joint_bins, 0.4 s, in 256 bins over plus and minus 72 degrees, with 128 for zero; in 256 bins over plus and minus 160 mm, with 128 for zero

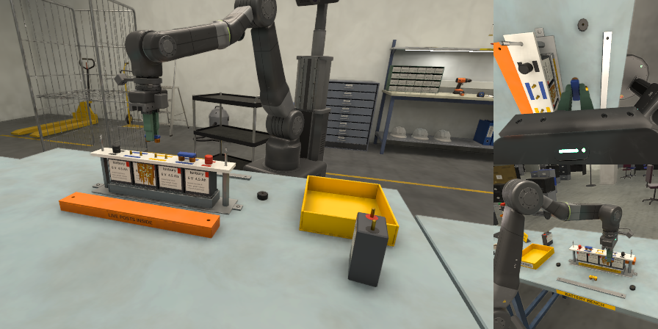R joints 3 36 67 0 77 -117, 609 -94 132, 0 0 -100, -92 -40 0, 14. Torso joints 375. Base. Camera 1039 566 321, -75 -58 -33, -62 78 3

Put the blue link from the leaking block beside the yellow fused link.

131 132 145 128 107 125 0 128 128 128 128
